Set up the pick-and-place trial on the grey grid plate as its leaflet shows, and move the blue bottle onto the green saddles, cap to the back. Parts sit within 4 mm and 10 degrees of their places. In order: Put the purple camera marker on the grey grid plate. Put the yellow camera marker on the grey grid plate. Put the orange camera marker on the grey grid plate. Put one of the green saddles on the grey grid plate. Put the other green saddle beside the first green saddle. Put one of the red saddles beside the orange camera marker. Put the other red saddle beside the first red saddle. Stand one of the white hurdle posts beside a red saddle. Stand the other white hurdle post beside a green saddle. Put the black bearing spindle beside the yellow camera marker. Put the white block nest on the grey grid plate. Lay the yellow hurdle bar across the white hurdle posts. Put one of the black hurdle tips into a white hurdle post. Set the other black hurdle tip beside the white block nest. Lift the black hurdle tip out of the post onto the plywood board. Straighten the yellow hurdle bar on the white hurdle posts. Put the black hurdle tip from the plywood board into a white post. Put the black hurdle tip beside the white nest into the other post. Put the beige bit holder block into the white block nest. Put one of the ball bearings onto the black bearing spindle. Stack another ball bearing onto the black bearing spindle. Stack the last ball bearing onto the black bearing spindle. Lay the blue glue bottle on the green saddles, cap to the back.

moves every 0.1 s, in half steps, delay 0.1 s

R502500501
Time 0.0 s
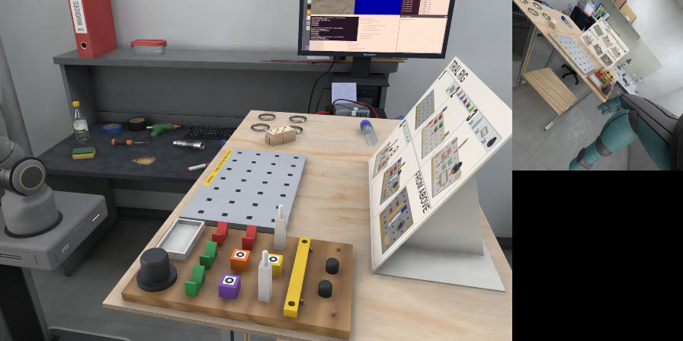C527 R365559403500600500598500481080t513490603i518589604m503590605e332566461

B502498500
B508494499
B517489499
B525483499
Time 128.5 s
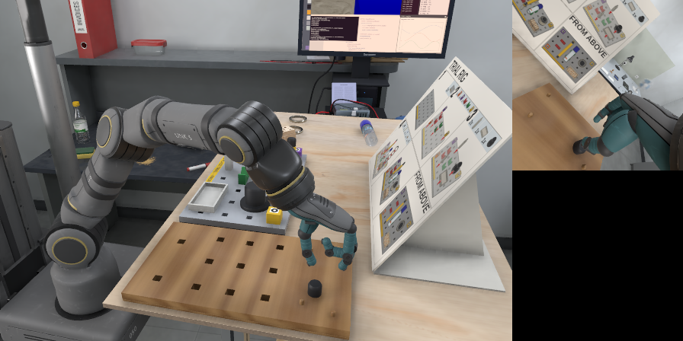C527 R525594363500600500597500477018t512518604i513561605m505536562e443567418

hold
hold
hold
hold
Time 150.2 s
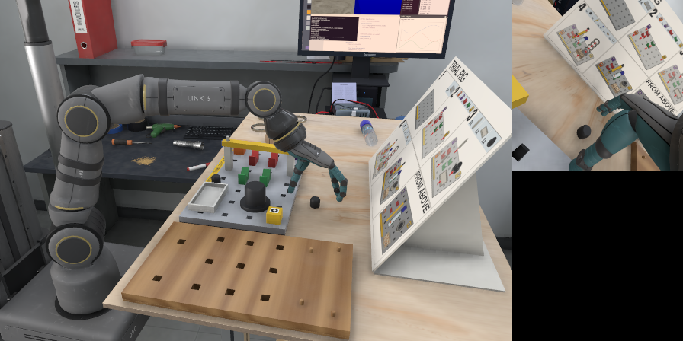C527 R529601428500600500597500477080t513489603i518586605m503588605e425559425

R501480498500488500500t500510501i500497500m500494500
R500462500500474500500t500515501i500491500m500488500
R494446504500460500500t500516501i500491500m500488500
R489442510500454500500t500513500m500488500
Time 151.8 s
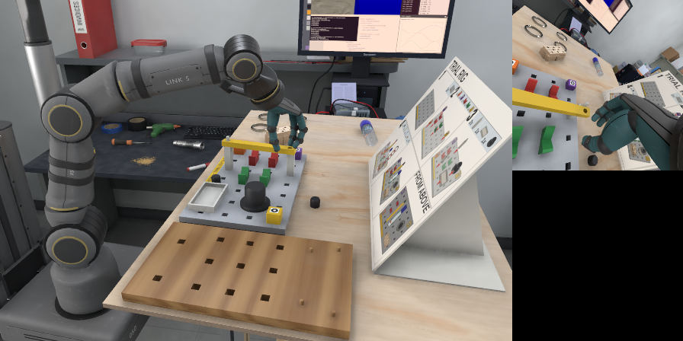C527 R514582446501600500579500561027t513520604i518560605m503560605e420557423

R457486544501450503500t500499500
R457488544502450501500
R456494546500450500500
R457498544500448500500
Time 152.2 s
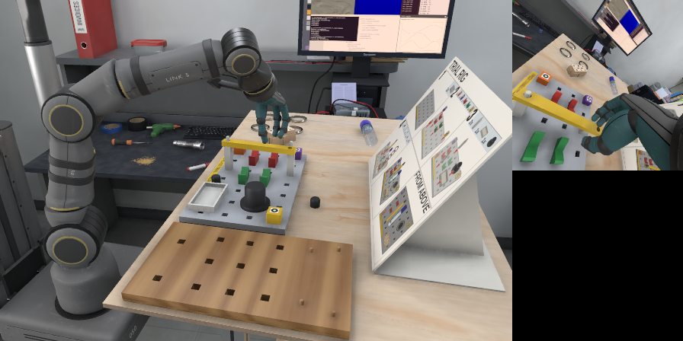C527 R507580453500600500560500580028t513519604i518560605m503560605e420557423

R464514539500450500500
R472530529502452501500
R484542517501466503500
R492544508
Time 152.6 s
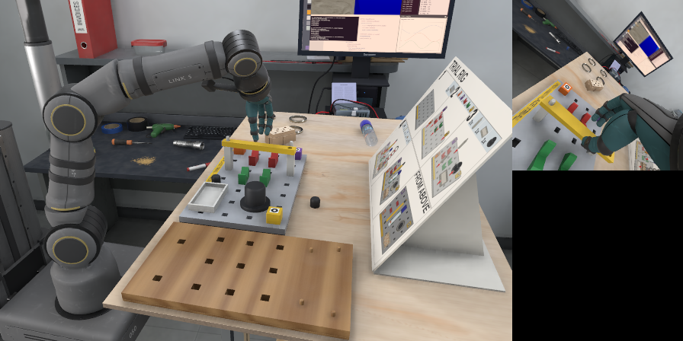C527 R501582459500600500537500593028t513519604i518560605m503560605e420557424

R497532501500492500500
hold
hold
R501502498
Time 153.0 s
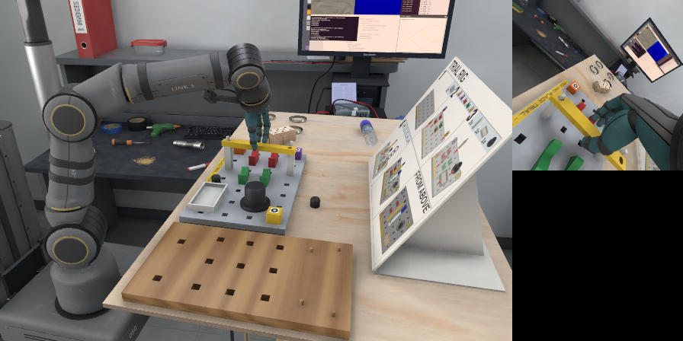C527 R501587460500600500531500595028t513519604i518560605m503560605e420557424

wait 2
R501502498t500503500i500497500m500497500
Rt500505500i500495500m500495500
Ri500494500m500495500
Rt500504500i500494500m500495500
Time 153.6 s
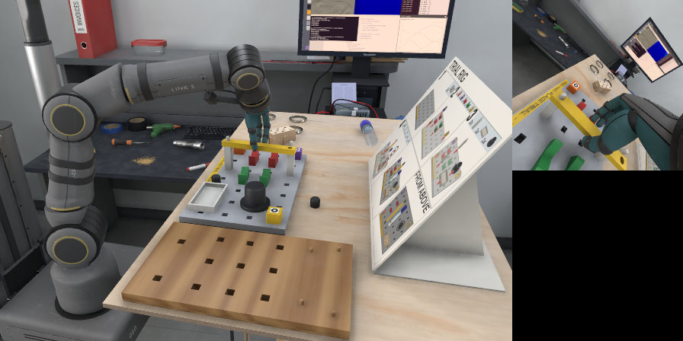C527 R501588460500600500531500595024t513521604i518558605m503558605e420557424

Rt500504500i500494500m500495500
Rt500504500i500494500m500495500
Rt500499500i500499500m500495500
Rt500504499i500496499m500499499
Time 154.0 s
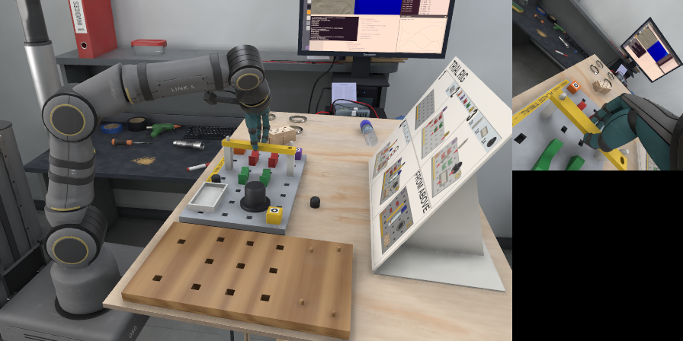C527 R501588460500600500531500595015t513524605i518552606m503552606e420557424

Rt501512496i500493497m500498498
R501498498t502520494i499489496m500496498
R501486498t502520493i499488495m500495498
R501472498m500494498
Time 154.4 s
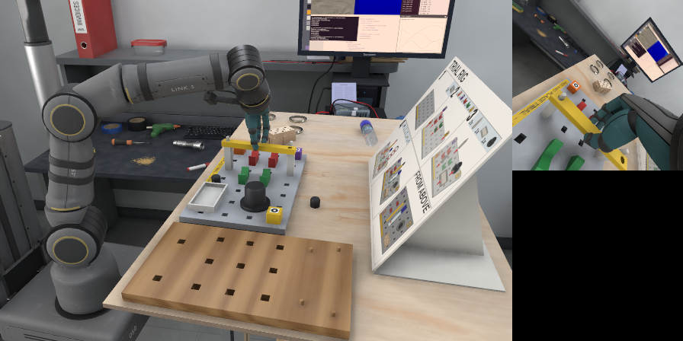C527 R501588460500600500531500595013t513525604i518551605m503552605e420557424

R501460498500498500500i500487495
R501454498500494500500
R503458503500488500500i499487495
R503466508500482500500
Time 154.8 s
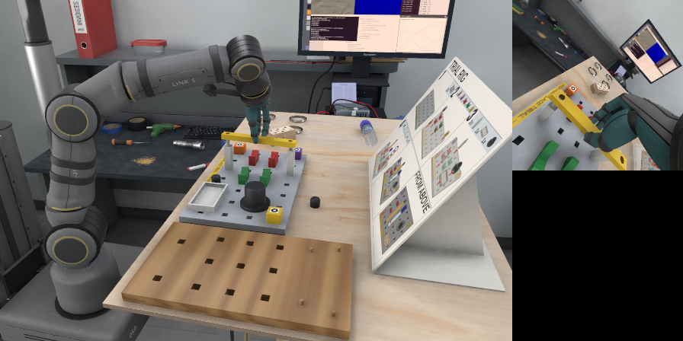C527 R501583460500600500530500595013t513526604i519551605m503552605e421558424

R503480508
hold
hold
hold
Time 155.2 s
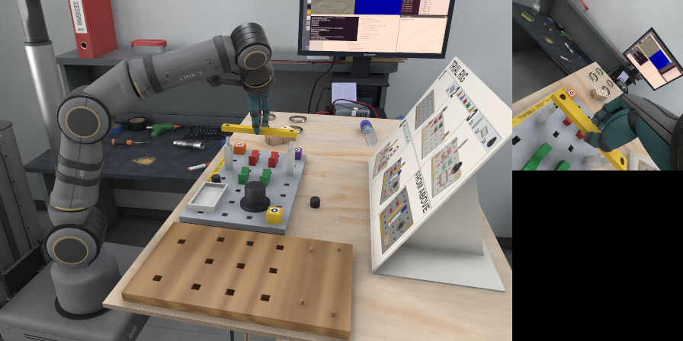C527 R501579461500600500523500597013t513526604i517551605m503551605e425559425

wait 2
R501504498500498500500
R501508498501498498500
R499512497
R499514497503498499500
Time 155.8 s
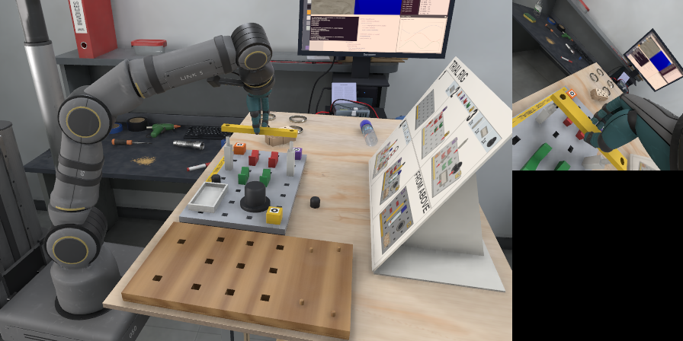C527 R501579461501600500522500598013t513526604i517551605m503551605e425559425

R499514497
R501514498
R501512498
R501512498
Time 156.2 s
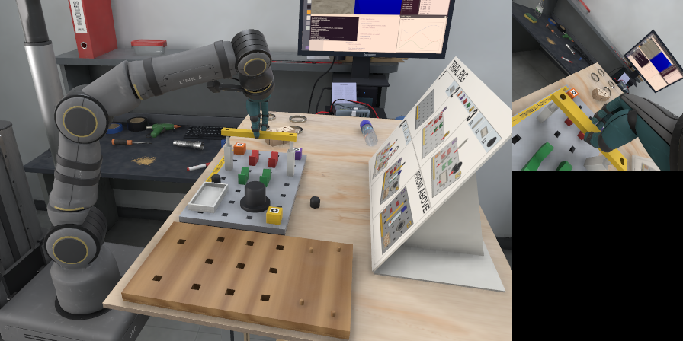C527 R501581461501600501521499598013t513526604i517551605m503551605e424558424

R501512498
R501514498
R501514498
R501514498t501518494m501494497
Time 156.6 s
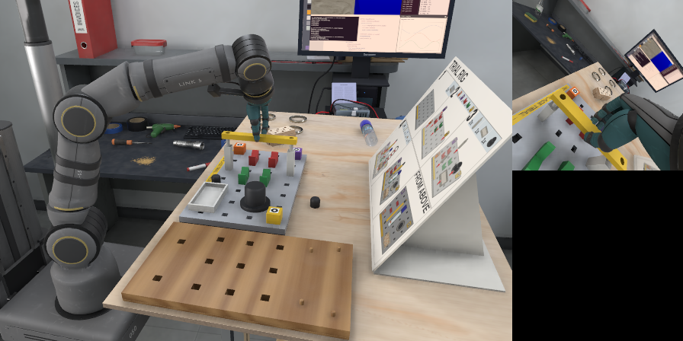C527 R501583461501600501521499598013t513526604i517551605m503551605e424558424

R501512498
R499512497
R499512497
R499512497
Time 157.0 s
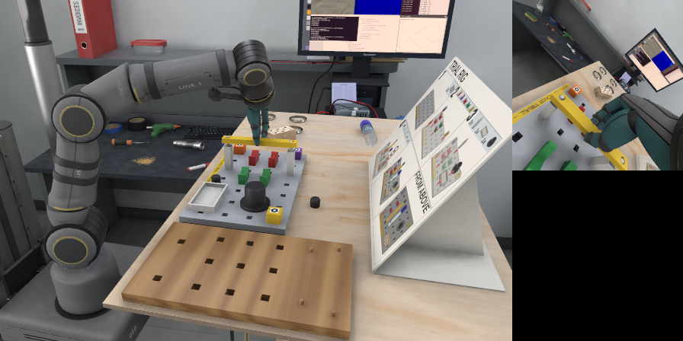C527 R501586461501600501521499598013t513526604i517551605m504551605e423558424

R501512498
hold
hold
R501502498
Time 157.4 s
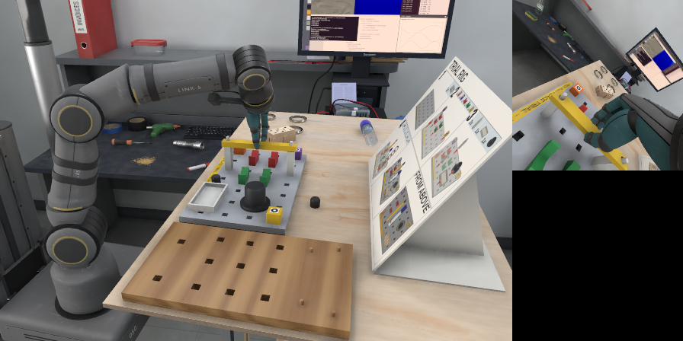C527 R501588461501600501521499598013t513526604i517551605m504551605e422558424

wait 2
R501500498t501514496i500490497m500495498
Rt500505499i500497499m500498499
Rt500499500i500501500m500501500
Rt500499500m500502500
Rt500498500i500502500m500502500
R501498498t500498500i500502500m500502500
R501488498t500495500i500507500m500506500
R501480498t500495500
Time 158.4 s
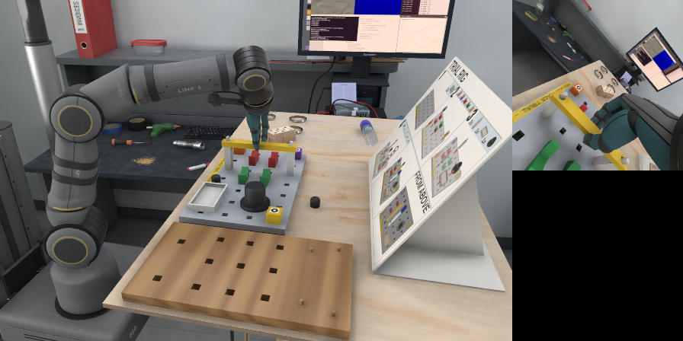C527 R501588461501600501521499598018t512523604i517553606m504554605e422558424

R499480497t500497500
Rm500502500
hold
hold
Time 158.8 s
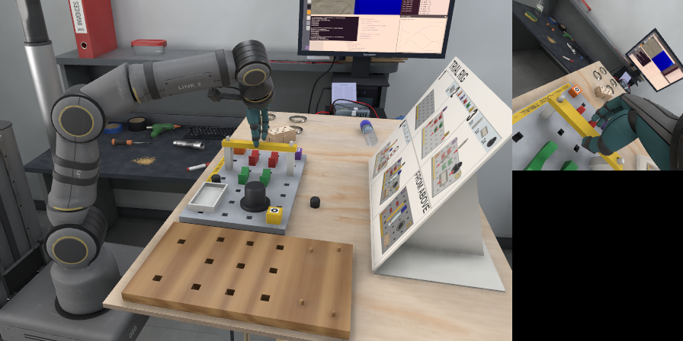C527 R501585461501600501521499598027t512519604i517559606m504559605e423558424

hold
hold
Rt500497501i500505501m500497498
Rt500488502i499514502m500486489
Rt501478501i497523500m501478473
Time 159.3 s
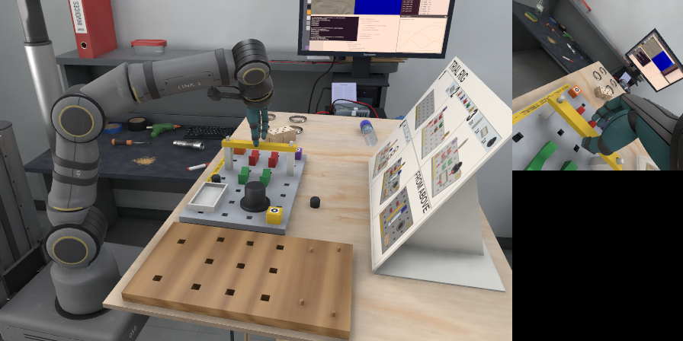C527 R501585461501600501521499598030t512517605i517562606m504558604e423558424

Rt501475498i496524497m501481465
Rt501481497m501491469
hold
Ri499503499
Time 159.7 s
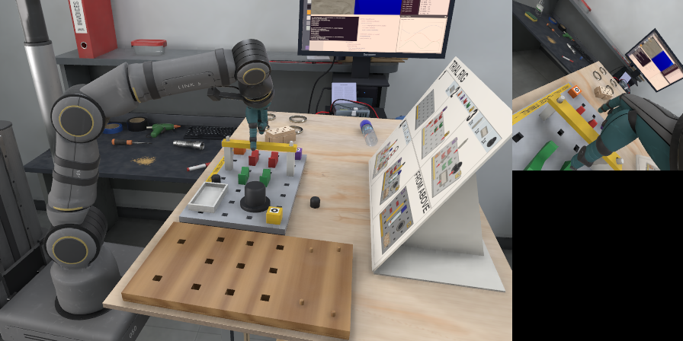C527 R501585461501600501521499598057t513492604i513587604m505537567e423558424

hold
hold
R504476495500510500500t500502501i500492502
R512456488501520498500t500508501i500487501
R530454467501532498500t500511501i500484501
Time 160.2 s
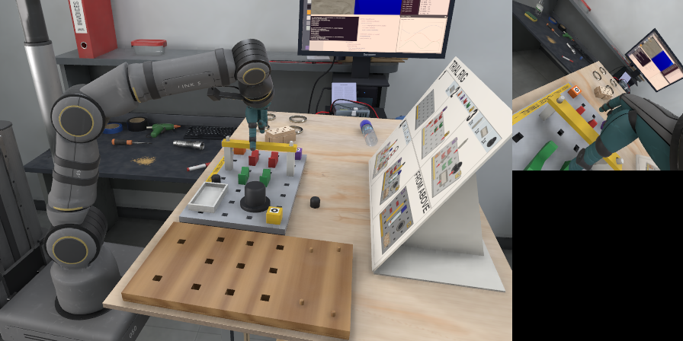C527 R501585461501600501522499598060t513490603i513588604m505537563e423558424

R547466446503540499500t500512501i500488500
R561486430503544499500i500488500
R568502423503546497500t500506499i500488500
R570514419503546497500t500503498i500495500
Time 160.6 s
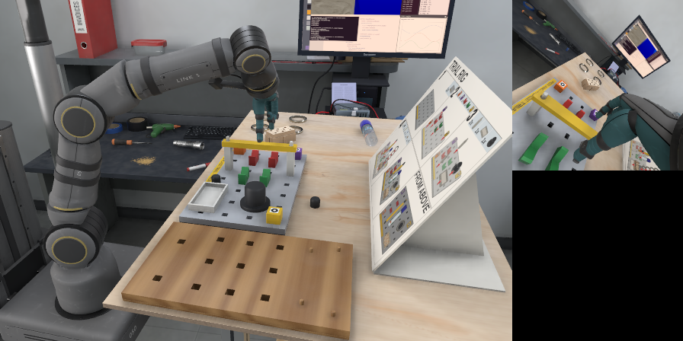C527 R507579455502600501540498592038t513503606i513570605m505537563e425558424

R570520419503548497500t500507499i500495500
R570528419503548497500t500510500
R567532420503548497500t500511500
R565542426503548499500t500503500i500495499m500500499
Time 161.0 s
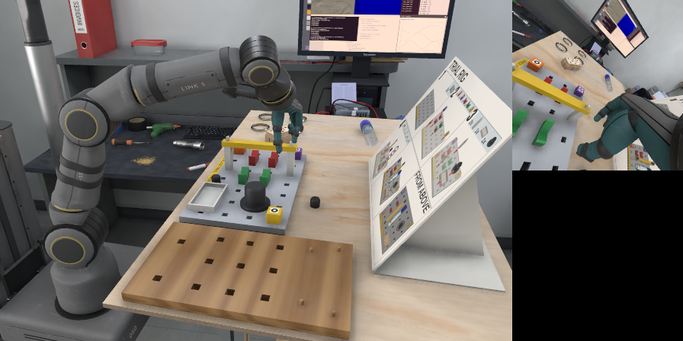C527 R518581443503600503562496578027t513509605i513563605m505537563e428559422

R561552430503548499500i500499500
R548564444503546499500t499500500
R534574458502542496500t500508499i500494499
R519570476502534496500t500502500i500501500
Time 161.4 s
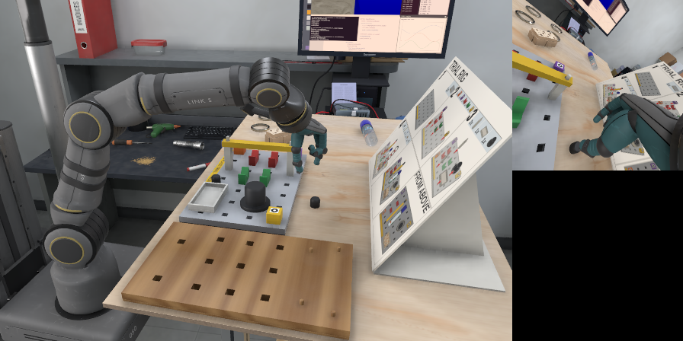C527 R527589432504600503580495560023t513513605i513560605m505537562e430560421

R507558488501524498500t500503500i500498500
R502536494i500504500
hold
R501506498500504500500
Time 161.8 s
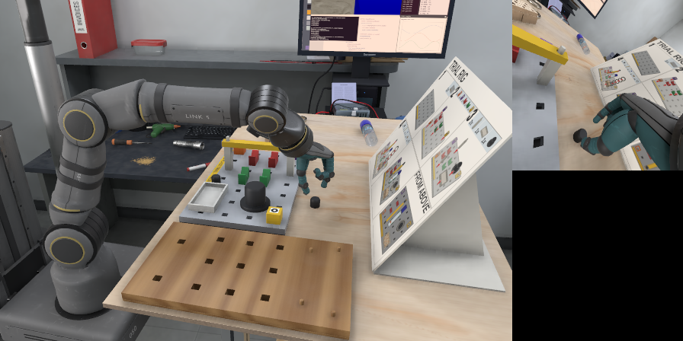C527 R529599429506600503588493547018t513517604i513559605m505537562e427559421

hold
hold
hold
R501514498
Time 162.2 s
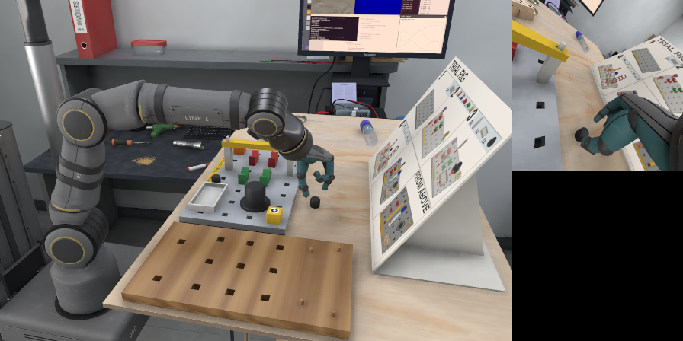C527 R529600429506600503589493545019t513518605i513561605m505537562e427559421

R501526498
R501534498
R501532498
R501522498
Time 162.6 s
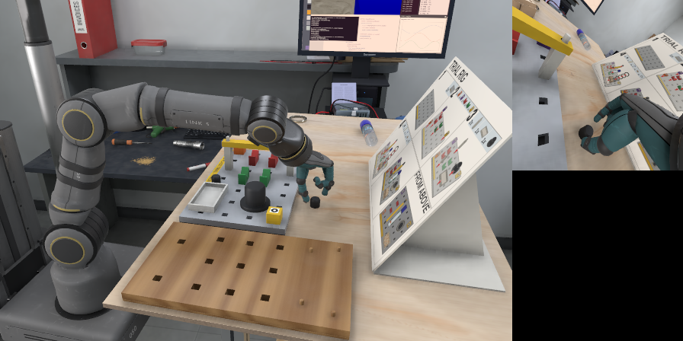C527 R530603429506600503589493545019t513518605i513561605m505537562e427559421

hold
hold
R498502499
hold
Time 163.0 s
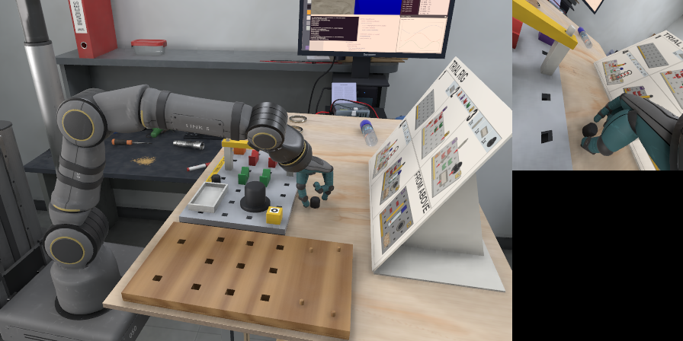C527 R530606429506600503589493545019t513518605i513561605m505537562e427559421

hold
Rt500503500i500499501
R501502498t500505500i500497501
Rt500505500
Rt500505500i500494500
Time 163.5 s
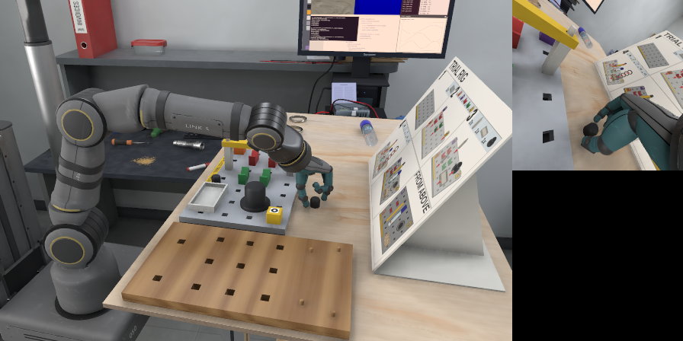C527 R529606429506600503589493545016t513520605i513561606m505537562e427559421

Rt500504500i500494500
Rt500504500i500494500
Rt500504500i500494500
Rt500502500
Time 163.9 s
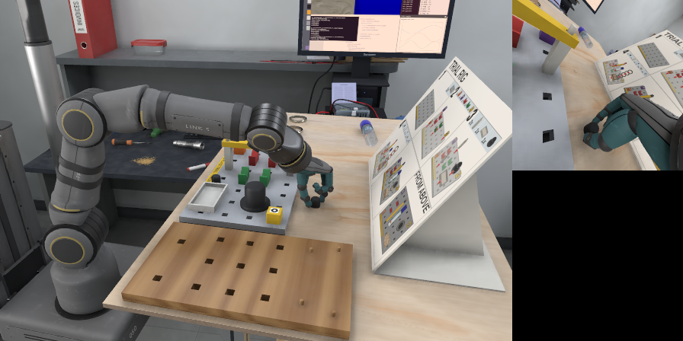C527 R529606429506600503589493545008t513525605i513555606m505537562e427559421

Rt500503499i500494498
R500494500t500508498i501491497m500500498
R499470502t501511496i502489496m500500497
R496440509t501512496
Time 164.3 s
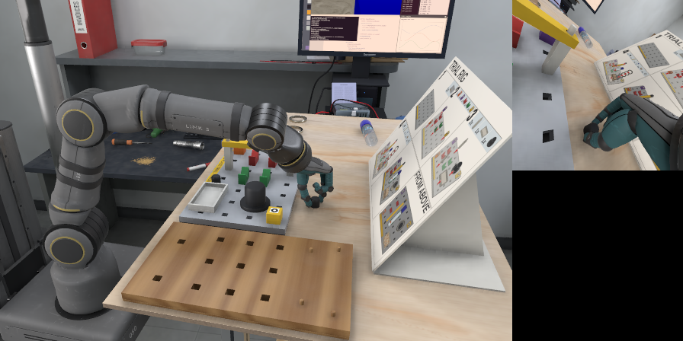C527 R529606429506600503589493545007t513525605i513552605m505537561e427559421

R488414534t501513496i501489497m500500497
R476400561t501512497
R466398590m500500497
R460404607
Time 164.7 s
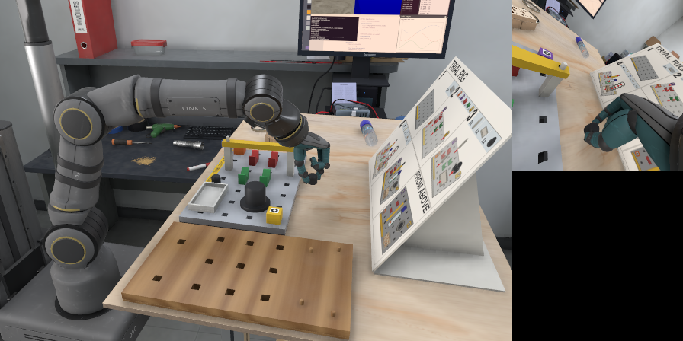C527 R527593435506600503589493545006t513526604i513552606m505537558e426559422

R458418613
R458434606t501511497m500500498
R469464582
R479492554
